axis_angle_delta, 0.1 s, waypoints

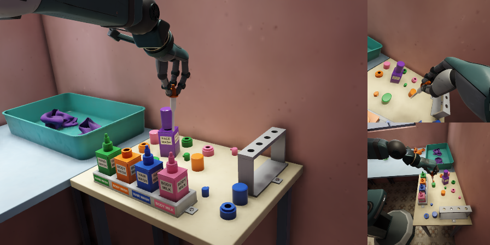R 603 141 1054, 11 21 -97, 99 -4 10, 4, tips 15 36 124, 23 53 125, 6 58 125. Base. Camera 7 -395 1269, 71 61 -35, 63 -78 -7

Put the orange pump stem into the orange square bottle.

position: -4.0 3.9 -0.3; rotation: -0.13 0.19 0.97 5.4; gripper: 0.0; thumb: 0.1 1.2 -0.4; index: -0.2 -0.5 -0.2; middle: 0.0 -0.7 -0.3
base: 0.0 0.0 0.0
